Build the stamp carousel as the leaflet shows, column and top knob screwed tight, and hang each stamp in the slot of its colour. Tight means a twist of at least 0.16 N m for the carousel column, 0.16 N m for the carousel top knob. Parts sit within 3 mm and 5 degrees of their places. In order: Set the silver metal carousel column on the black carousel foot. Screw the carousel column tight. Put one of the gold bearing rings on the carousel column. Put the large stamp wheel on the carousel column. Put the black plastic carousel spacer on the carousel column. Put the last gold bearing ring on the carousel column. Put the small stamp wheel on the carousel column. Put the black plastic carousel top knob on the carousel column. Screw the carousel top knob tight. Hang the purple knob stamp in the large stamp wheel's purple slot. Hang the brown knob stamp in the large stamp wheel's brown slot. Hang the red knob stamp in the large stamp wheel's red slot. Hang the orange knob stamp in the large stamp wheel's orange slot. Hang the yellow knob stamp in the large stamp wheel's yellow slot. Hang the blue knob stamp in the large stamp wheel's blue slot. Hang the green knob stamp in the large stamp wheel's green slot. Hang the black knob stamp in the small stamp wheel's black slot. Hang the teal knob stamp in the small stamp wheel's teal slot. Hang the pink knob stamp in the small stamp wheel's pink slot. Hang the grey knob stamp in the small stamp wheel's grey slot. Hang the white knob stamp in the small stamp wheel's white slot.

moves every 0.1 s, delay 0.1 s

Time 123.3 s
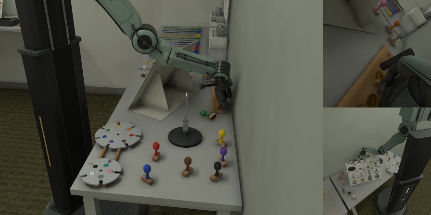C528 R571678587526597498507500600022t522527629i522585630m508553590r487548580e480586555

hold
hold
Rt500501500i500499501
Rt500505500i500496501
hold
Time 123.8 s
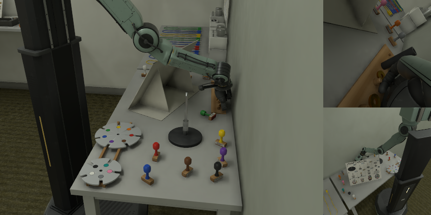C528 R571679587526597498507500600022t522527629i523585630m508553590r487548580e482585555

Rt500504500i501495500
Rt500502500i501495500
Ri501495500
Rt500502500i500496501
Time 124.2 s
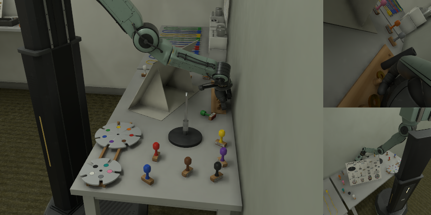C528 R571678587526597499507500600015t522532629i523580630m508552590r487548580e482585555

Rt500503500i500496501
Rt500503500i500496501
Rt500503500i501495501
Rt500500499i500499499
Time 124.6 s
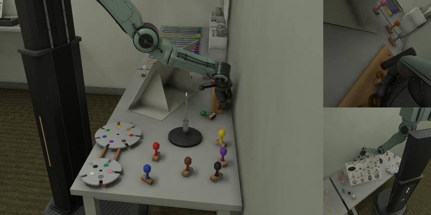C528 R571678587526597498507500600010t522535629i524575631m508552590r487548580e482585555

Rt500502498i500497498m500500497r500500498
Rt500503498m500499496r500500496
R499499499t500504499
R499496499m500500496r500500496
